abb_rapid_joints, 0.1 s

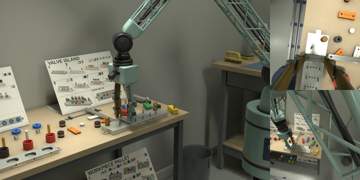R joints 68 35 102 0 43 -32, 317 -707 59, 0 0 -100, -58 -81 0, 75. Torso joints 21. Base. Camera 1758 -305 621, -93 -23 -28, -23 97 -2
MoveAbsJ [67.8,35.4,102.1,-0.3,42.7,-32.0], vmax, fine, tool0;
g_MoveTo 75.0;
Set_torso [21.1];
Set_base [0.0,0.0,0.0];

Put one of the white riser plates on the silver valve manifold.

MoveAbsJ [67.8,35.7,102.4,-0.3,42.0,-32.0], vmax, fine, tool0;
g_MoveTo 65.5;
